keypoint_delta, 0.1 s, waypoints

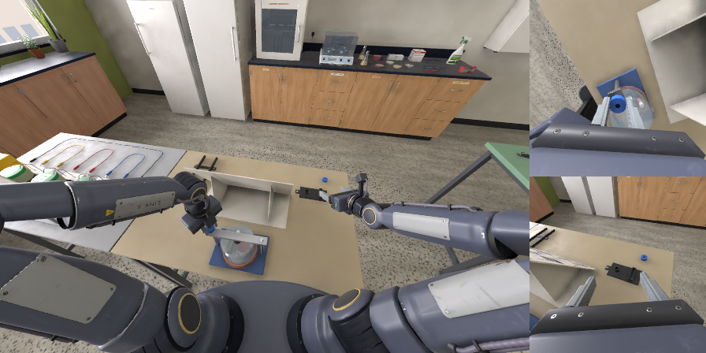R 263 545 410, -20 58 79, 97 0 25, 80. L -189 571 275, 0 100 1, 65 -1 76, 28. Base. Head 1 48. Camera 744, 0 74 67, 100 0 0

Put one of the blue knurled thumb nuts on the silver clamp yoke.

R499500500500499501500500500 L501510502489501486507500507 B500500500
